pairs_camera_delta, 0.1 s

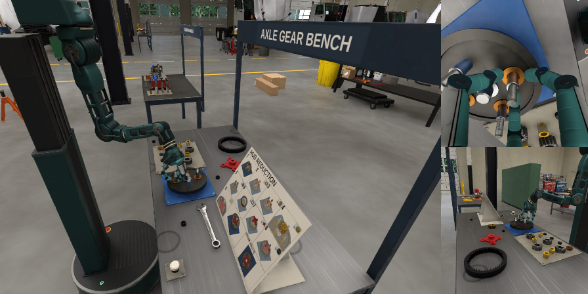R -213 144 1083, -1 88 48, -76 -32 57, 35, tips 0 -27 152, 22 13 152, -22 13 152. Base. Camera 708, 2 -87 -49

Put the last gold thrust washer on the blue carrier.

position x=+0 y=+0 z=+0 grip=+8 thumb thumb_x=+0 thumb_y=-4 thumb_z=+1 index index_x=+4 index_y=+2 index_z=+1 middle middle_x=-4 middle_y=+2 middle_z=+1
